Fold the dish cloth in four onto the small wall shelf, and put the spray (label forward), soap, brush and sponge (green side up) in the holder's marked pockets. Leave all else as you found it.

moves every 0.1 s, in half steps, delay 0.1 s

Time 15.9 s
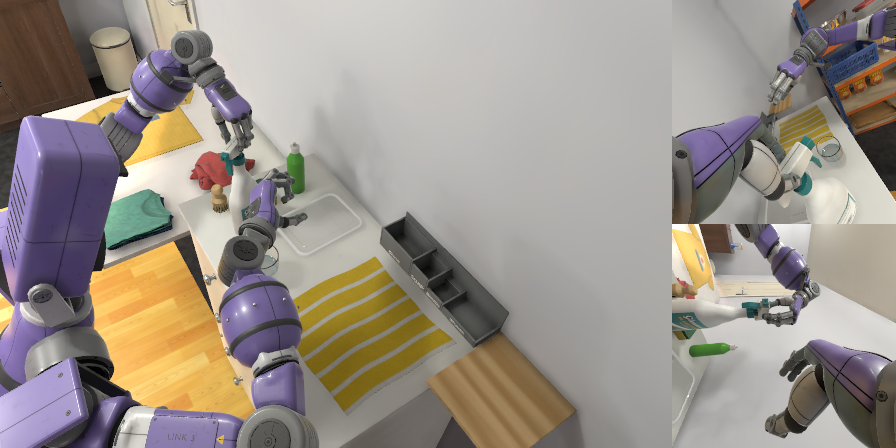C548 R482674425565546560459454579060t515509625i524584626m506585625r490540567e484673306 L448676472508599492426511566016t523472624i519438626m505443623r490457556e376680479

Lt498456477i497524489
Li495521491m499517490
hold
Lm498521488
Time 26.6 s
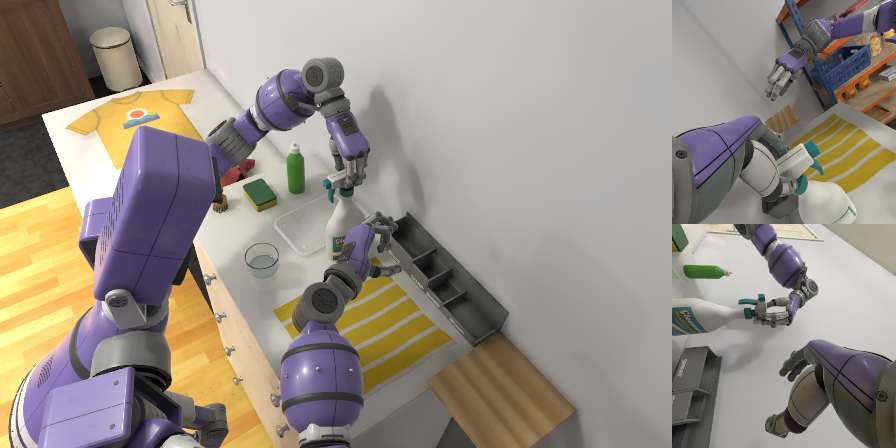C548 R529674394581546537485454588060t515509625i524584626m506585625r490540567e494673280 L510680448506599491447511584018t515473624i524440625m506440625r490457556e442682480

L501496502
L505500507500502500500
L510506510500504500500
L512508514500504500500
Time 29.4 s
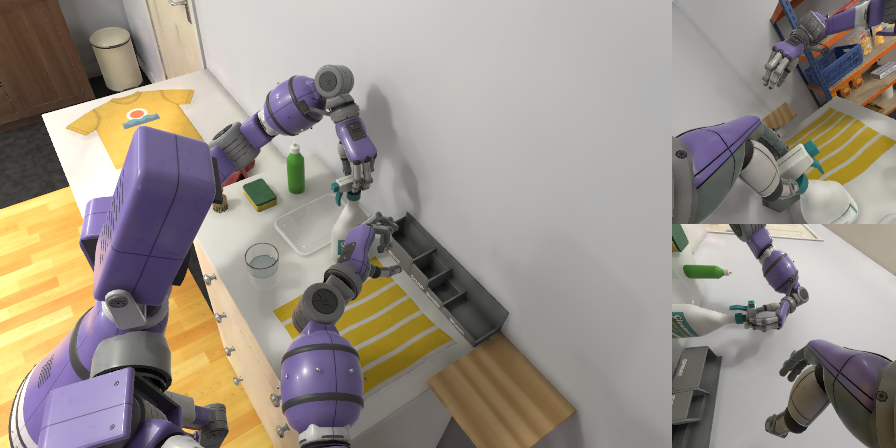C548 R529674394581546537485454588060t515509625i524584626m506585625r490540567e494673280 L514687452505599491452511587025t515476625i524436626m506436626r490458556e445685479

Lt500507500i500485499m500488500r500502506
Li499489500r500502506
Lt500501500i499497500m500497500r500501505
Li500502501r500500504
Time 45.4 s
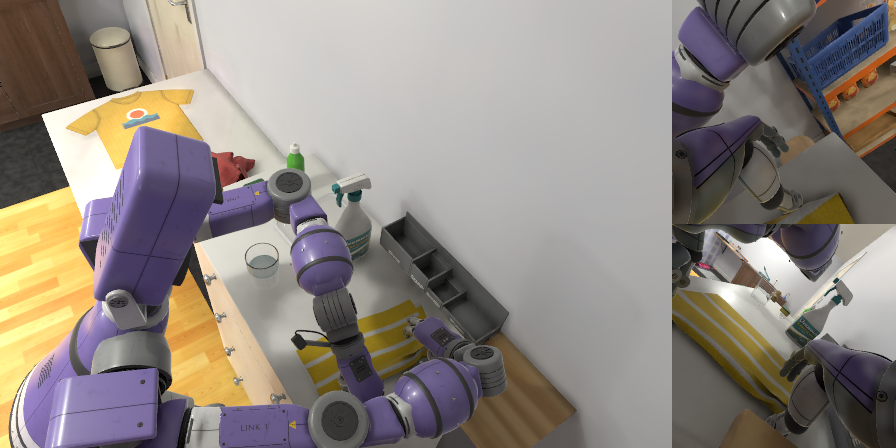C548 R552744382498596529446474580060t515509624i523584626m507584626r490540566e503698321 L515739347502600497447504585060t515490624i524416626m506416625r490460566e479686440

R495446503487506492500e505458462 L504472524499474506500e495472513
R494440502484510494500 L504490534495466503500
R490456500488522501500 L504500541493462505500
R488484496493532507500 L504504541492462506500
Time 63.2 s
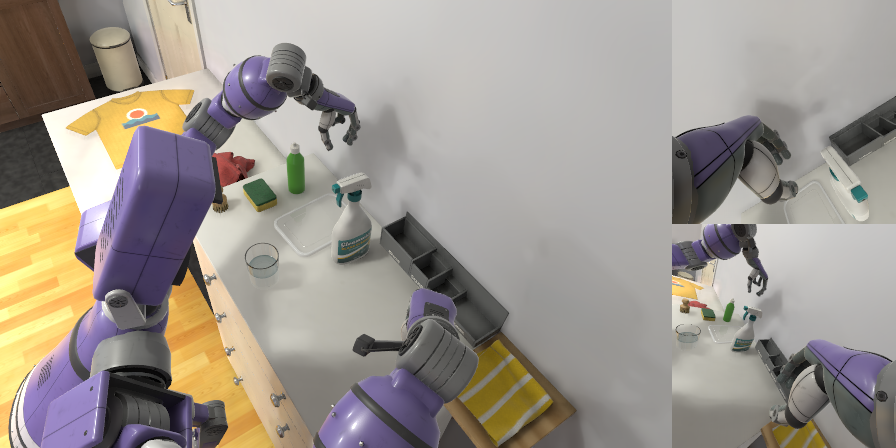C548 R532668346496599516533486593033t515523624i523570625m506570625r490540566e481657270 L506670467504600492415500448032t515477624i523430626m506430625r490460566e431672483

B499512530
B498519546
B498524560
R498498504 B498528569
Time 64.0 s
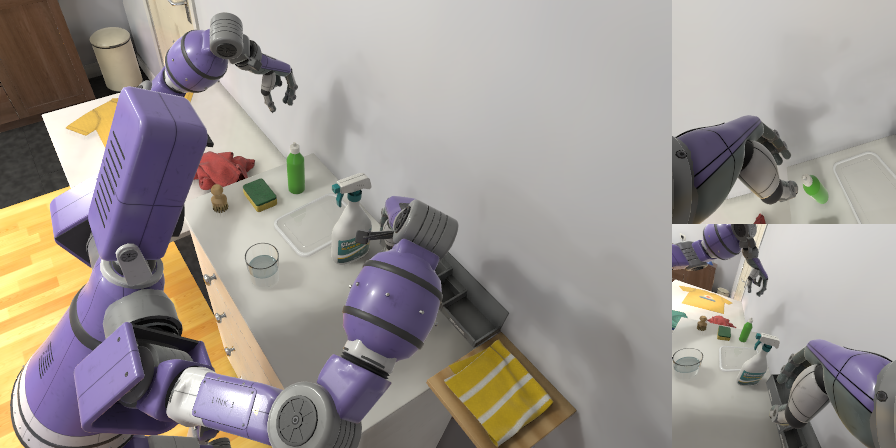C548 R526668398492599514505486599033t515523624i523570625m506570625r490540566e497657311 L466671507506600494432500426032t515477624i523430626m506430625r490460566e390672501

B498522556
B499517543
B499511527
hold
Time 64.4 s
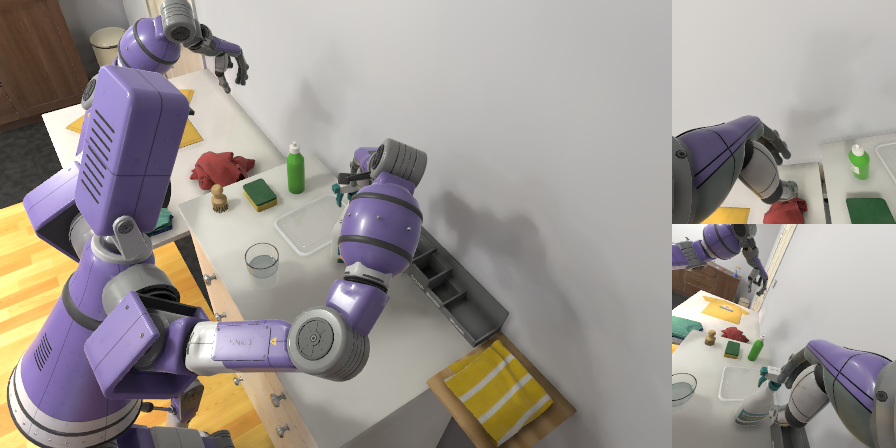C548 R514668428490599513489486598033t515523624i523570625m506570625r490540566e501657336 L438671525508600495445500416032t515477624i523430626m506430625r490460566e364672507

L502498496
hold
hold
hold
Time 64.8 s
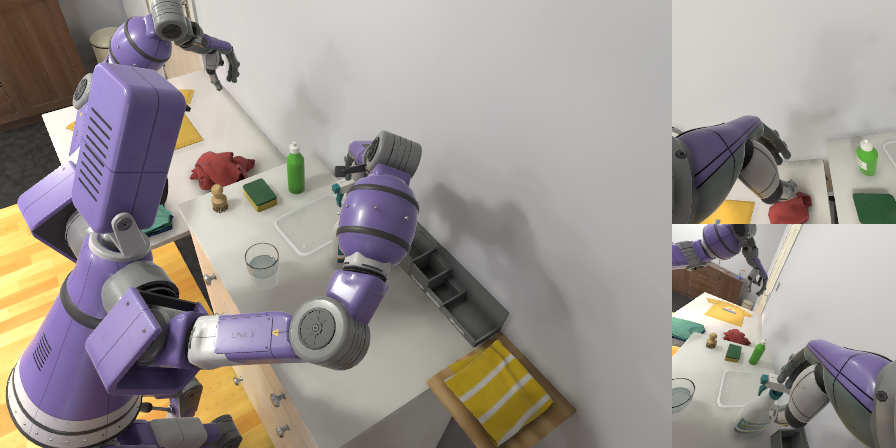C548 R513668430489599513487486598033t515523624i523570625m506570625r490540566e501657339 L434670526507600495447500415032t515477624i523430626m506430625r490460566e361672507

R498500504i500501500m500501500
R501502509500496500500t500494500i500507500m500507500
R504506519502490499500t500489500i500512500m500512500
R503510537502482496500t500489500
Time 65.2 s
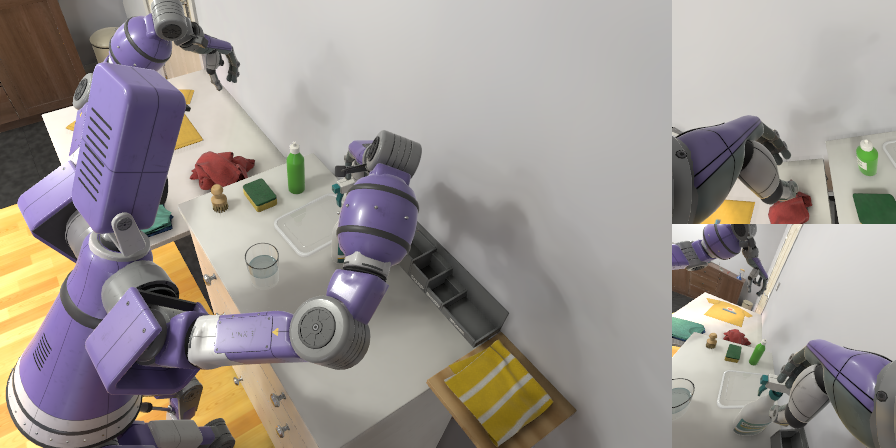C548 R513668431489599513486486598035t515522624i523572625m506572625r490540566e501657340 L434670526507600495447500415032t515477624i523430626m506430625r490460566e361672507

R503514549503474493500
R504518558503470493500
R506518561504468495500
R506518561504470495500
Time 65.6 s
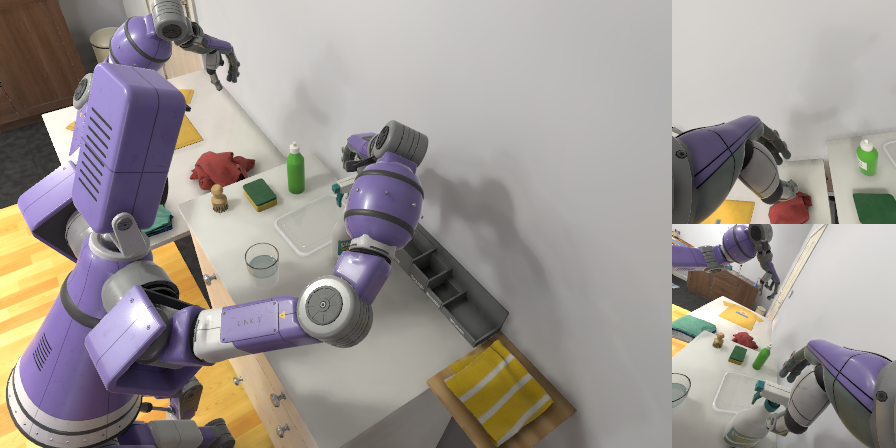C548 R514671440491599513470485594056t515511624i523582625m506582625r490540566e503658351 L434670527507600495447500415032t515477624i523430626m506430625r490460566e361672507

R506516554504472495500
R503512539504480495500
R503506525502488496500
R501504512500494497500
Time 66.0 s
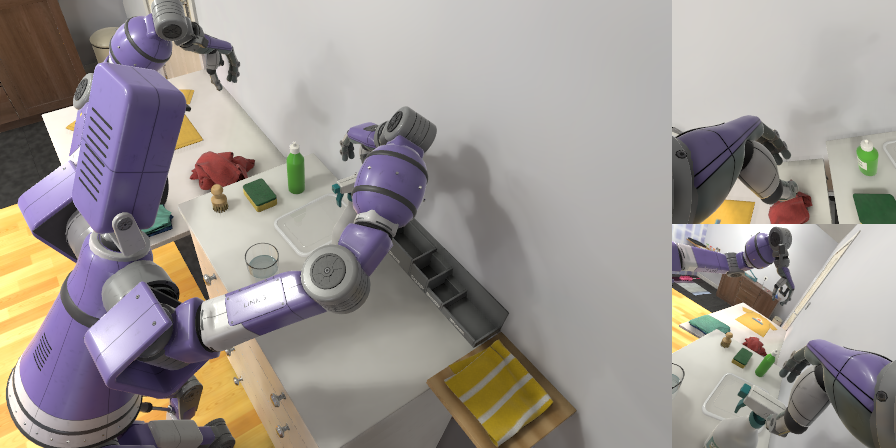C548 R515674451491599513452484586056t515511624i523582625m506583625r490540566e503659366 L434670527507600495447500415032t515477624i523430626m506430625r490460566e361672507

hold
R500500500
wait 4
R502498499
hold
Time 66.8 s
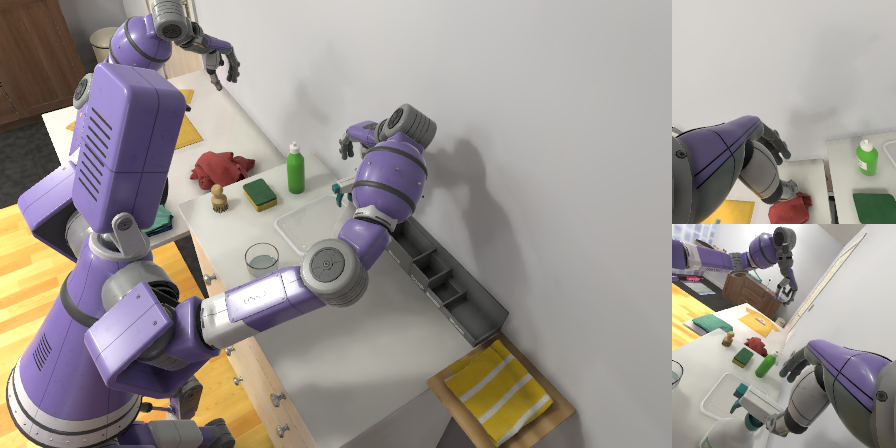C548 R515674452492599513449484585056t515511624i523582625m506583625r490540566e503660368 L434670527507600495447500415032t515477624i523430626m506430625r490460566e361672507

hold
hold
R500516497500504500500t500506500i500495500m500495500e504502485
R500534497500506500500e508506477
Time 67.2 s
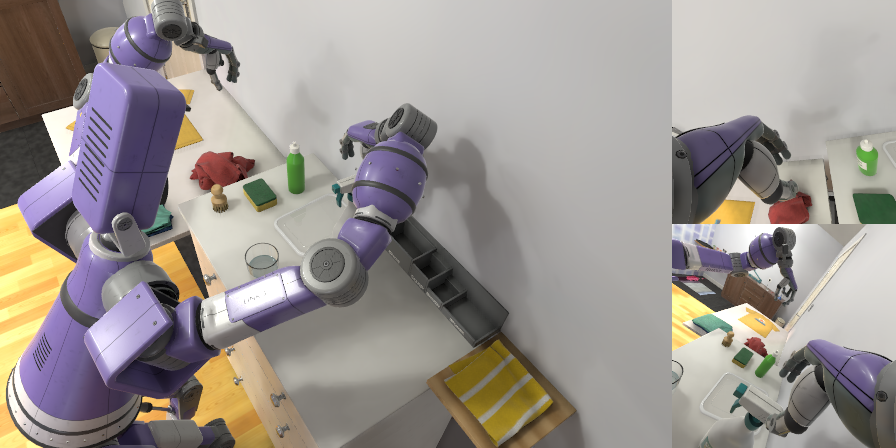C548 R515674452492599513449484585056t515511624i523582625m506582625r490540566e503659368 L434670527507600495447500415032t515477624i523430626m506430625r490460566e361672507

R502546496500506500500i500495500m500495500
R500548500t500504500i500495500m500495500
R500546500t500504500i500495500m500495500
R501536502i500495500m500495500
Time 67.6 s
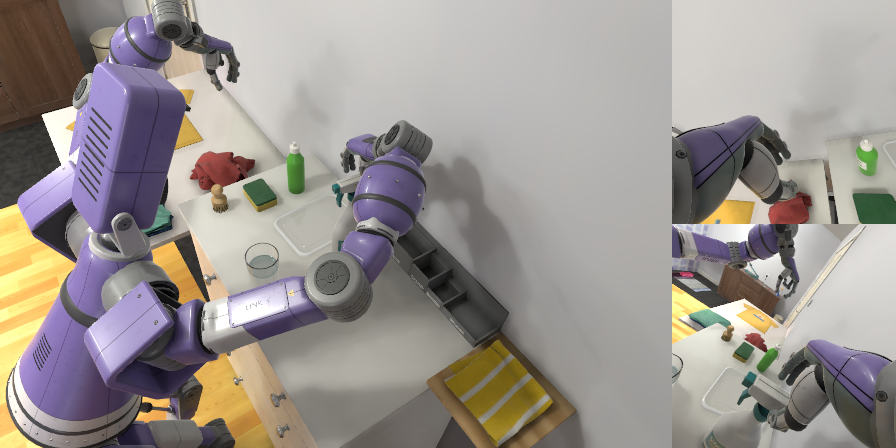C548 R515683452493599513452485586043t515517624i523575625m506576625r490540566e504662363 L434670526507600495447500415032t515477624i523430626m506430625r490460566e361672507

R500520500t500504500i500495500m500495500
Rt500504500i500495500m500495500
Ri500495500m500495500
Rt500504500i500495500m500495500
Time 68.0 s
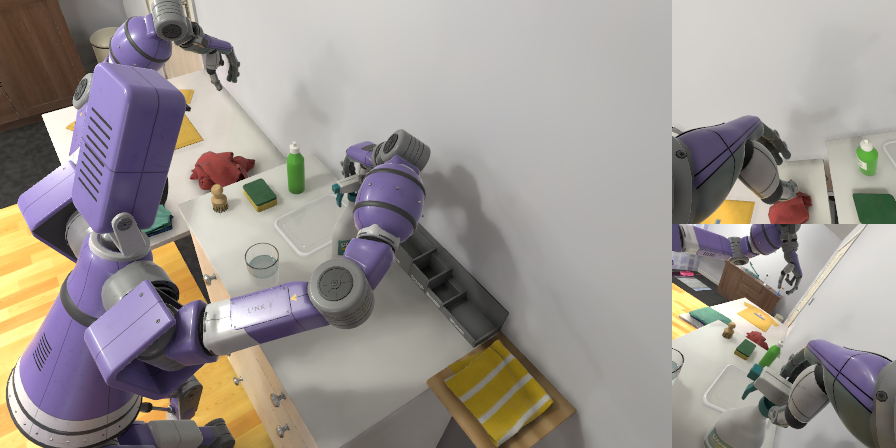C548 R515687452493599514452485586032t515522624i523569625m506569626r490540566e505665362 L434670527507600495447500415032t515477624i523430626m506430625r490460566e361672507

Rt499504500i500495500m500495500
Rt499504500i500495500m500495500
Rt500504500i500495500m500499500
Rt500504500i500495500
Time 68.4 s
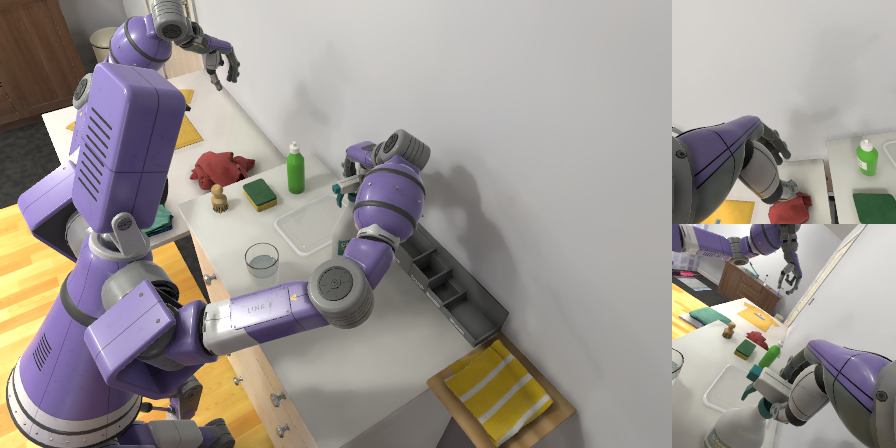C548 R515687452493599514452484586023t515526624i523564626m506564626r490540566e505665362 L434670527507600495447500415032t515477624i523430626m506430625r490460566e361672507

Rt501505499i500497499m500496499
Rt502517495i499492497m499490496r500500497
Rt503527490i498486494m499485494
Rt503530488i498485494m499485493r500500497
Rt503530488i497484494m499484493r500500497
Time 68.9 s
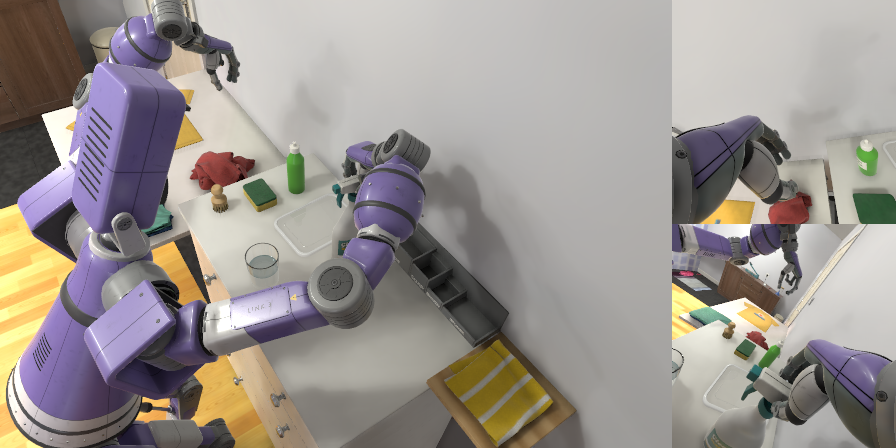C548 R515687452493599513452485586019t515528624i524562625m506563625r490540564e505665362 L434670527507600495447500415032t515477624i523430626m506430625r490460566e361672507

hold
Rr500500497
R500492500r500501497
R500482500500502500500
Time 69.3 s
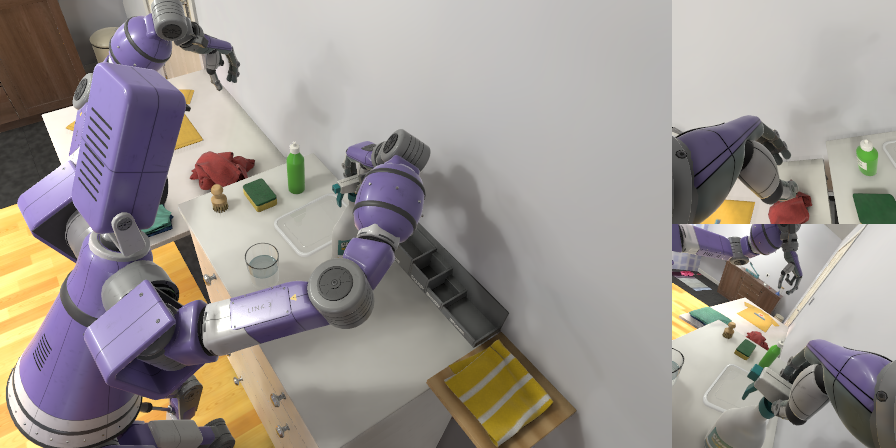C548 R515687452493599513452485586018t515529624i523562625m505563625r490540560e505665362 L434670527507600495447500415032t515477624i523430626m506430625r490460566e361672507

R498468497500504500500i498483494r500501497
R492454491503508500500
R486446483503514500500
R484444477500520500500m501486493r500501498e489468464
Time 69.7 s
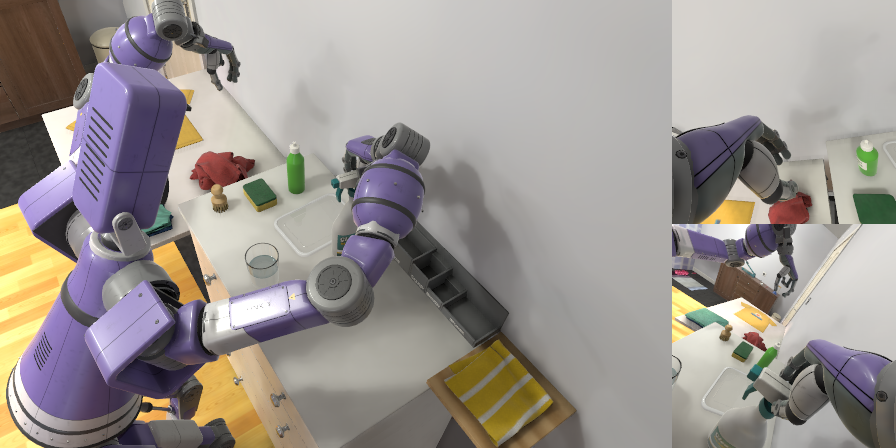C548 R515682451493599514456484588018t515529624i523562625m505562625r490542557e505663362 L434670527507600495447500415032t515477624i523430626m506430625r490460566e361672507

R481448469500526500500e487466450
R479458466500532500500e488472440
R483466465501534502500e487478439
R488466465503536500500
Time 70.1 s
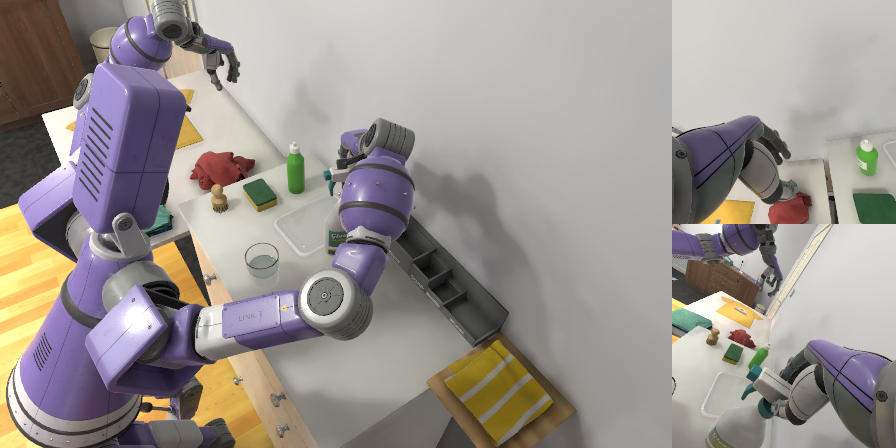C548 R511673445496599515474485595018t515529624i523562625m507562625r490543556e503658352 L434670527507600495447500415032t515477624i523430626m506430625r490460566e361672507

R497470468500538500500
R505466472500538500500e490494465
R513464474500538500500e496500476
R523462474500538500500e496500483
